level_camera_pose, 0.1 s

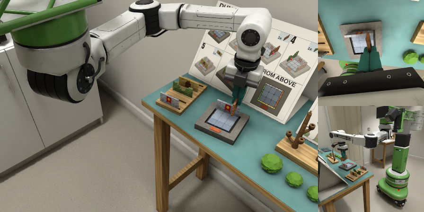R 237 560 672, -1 100 1, 88 1 -48, 5. Camera 675, -1 66 75, 100 1 0
R559640418499600501588501452005

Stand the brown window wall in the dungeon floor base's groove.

R561642414500600500583500444000
